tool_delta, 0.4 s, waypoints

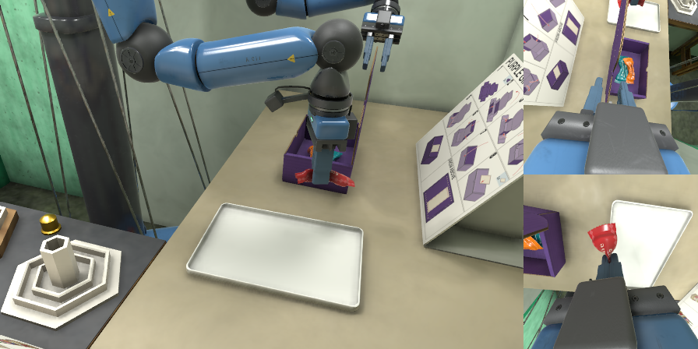R 117 365 578, 1 100 -1, 5 -1 -100, 4. L 279 264 923, -22 70 -68, -95 -1 30, 30. Base. Camera 483, 2 54 84, 100 -4 0

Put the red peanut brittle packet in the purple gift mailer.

R505396496497501441503 L500501522500500500500 B500500500
